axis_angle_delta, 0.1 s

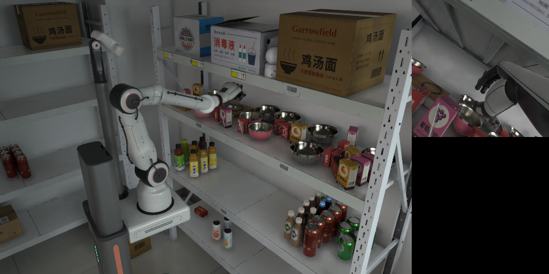R 632 166 162, 72 24 -65, 62 20 76, 34, tips 21 39 177, 34 94 178, 9 94 178, -14 57 93, -30 55 85. Camera -386 -1224 768, 46 78 -43, 85 -52 -3

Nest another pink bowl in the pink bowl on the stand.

position: -0.8 -5.3 -0.8; rotation: -0.51 0.47 -0.72 2.1; gripper: 3.4; thumb: 0.0 0.0 0.0; middle: 0.0 0.1 0.0; ring: 0.0 0.0 0.0; little: 0.0 0.0 0.0
